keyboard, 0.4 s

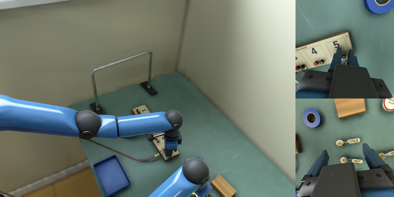R 225 795 334, 25 96 16, 57 -1 -82, 94. L 136 852 531, 3 100 1, 1 1 -100, 20. Camera 888, 3 70 71, 100 -5 0

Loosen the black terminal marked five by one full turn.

L> a3 s8 i1 e44 j1
